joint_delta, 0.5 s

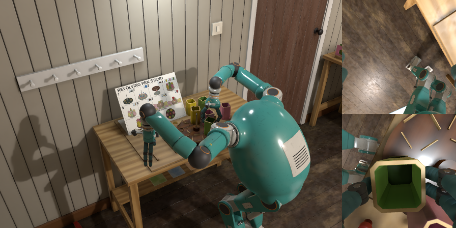R joints 126 42 -62 124 -74 84 -84, 311 54 918, -7 23 -97, 96 28 0, 57, tips 0 -37 146, 12 36 147, -12 36 147. L joints 116 141 -66 108 -65 110 -53, 262 548 1009, 0 0 -100, 61 -79 0, 126, tips 0 75 145, 12 -74 147, -12 -74 147. Torso joints 331. Base. Camera -673 1273 1998, 61 -57 -55, -69 -72 -3

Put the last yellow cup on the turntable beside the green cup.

R543517547432578561469514t500492500i500508500m500508500 B500500500
